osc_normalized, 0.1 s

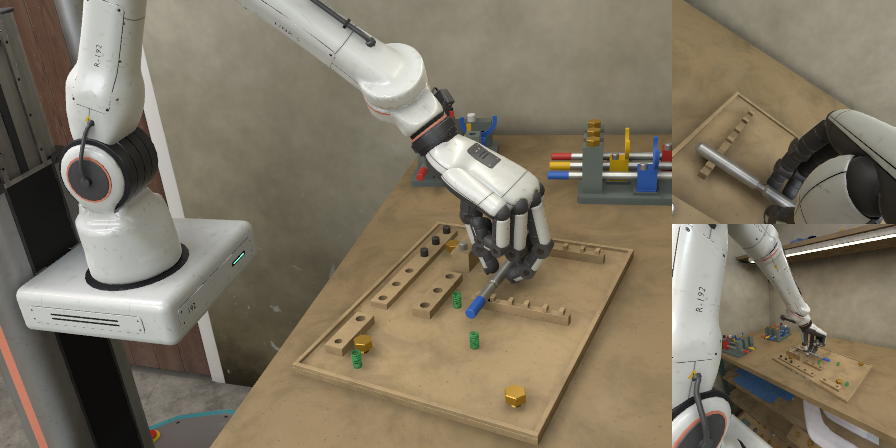R 655 35 39, 0 0 -100, 98 -22 0, 16, tips 21 48 177, 34 85 179, 9 86 178, -14 57 94, -30 55 84. Base. Camera 798 -847 541, -36 83 -42, 93 34 -13

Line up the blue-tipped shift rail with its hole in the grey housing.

[0.000, 0.000, 0.000, 0.000, 0.000, 0.000, 0.88, 0.001, 0.015, 0.000, 0.001, 0.017, -0.005, 0.000, -0.013, 0.000, 0.000, 0.000, 0.000, 0.000, 0.000, 0.000, 0.000, 0.000, 0.000]
